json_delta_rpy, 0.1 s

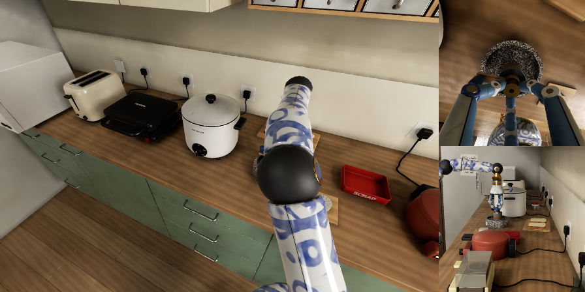R 554 239 123, 0 1 -100, -19 -98 -1, 22, tips 0 -19 146, 14 12 145, -17 7 145. Base. Camera 12 191 629, 64 35 -69, 48 -88 0

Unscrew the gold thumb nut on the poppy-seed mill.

{"arm": {"position": {"x": -0.6, "y": 0.1, "z": -0.1}, "rotation": {"roll": 0.0, "pitch": 0.1, "yaw": 6.2}, "grip": 0.05}}
